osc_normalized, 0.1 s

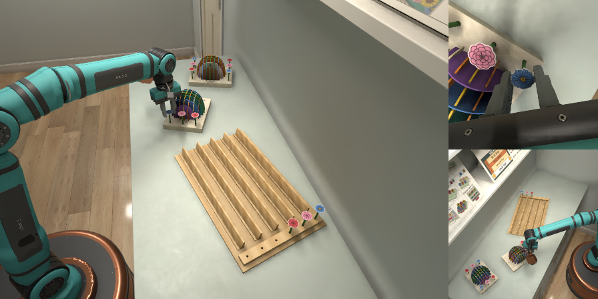R 498 514 80, 1 0 -100, -85 -53 -1, 29. Base. Camera 636 -415 792, 7 70 -71, 100 -8 2

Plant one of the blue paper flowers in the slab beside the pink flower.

[0.000, 0.000, 0.000, 0.000, 0.000, 0.000, 0.20, 0.000, 0.000, 0.000]
